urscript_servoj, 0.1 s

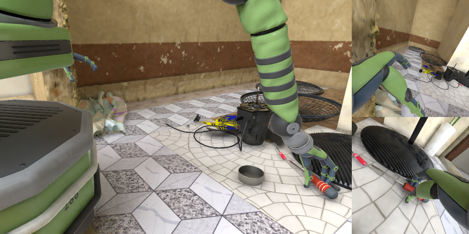R joints 68 78 -5 62 6 -19 -8, 345 -859 17, 2 -6 -100, 37 -93 6, 45, tips 17 43 146, 23 104 144, 6 104 144. L joints 10 64 4 116 -53 -50 34, 569 -5 306, -1 -77 -64, -95 22 -24, 118, tips 15 27 141, 23 -110 144, 6 -110 144. Torso joints 17. Camera -341 -573 452, 93 17 -33, 18 -98 0
servoj([1.1798, 1.3543, -0.0844, 1.0887, 0.1049, -0.3375, -0.1321]) # right
rq_move(157) # right
set_thumb([0.017, 0.043, 0.146]) # right
set_index([0.023, 0.104, 0.144]) # right
set_middle([0.006, 0.104, 0.144]) # right
servoj([0.1781, 1.1188, 0.0676, 2.0167, -0.9214, -0.8745, 0.6004]) # left
rq_move(0) # left
set_thumb([0.015, 0.027, 0.141]) # left
set_index([0.023, -0.110, 0.144]) # left
set_middle([0.006, -0.110, 0.144]) # left
set_torso([0.017])

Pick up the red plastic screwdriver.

servoj([1.1813, 1.3598, -0.0837, 1.0820, 0.1038, -0.3392, -0.1317]) # right
rq_move(160) # right
set_thumb([0.017, 0.045, 0.146]) # right
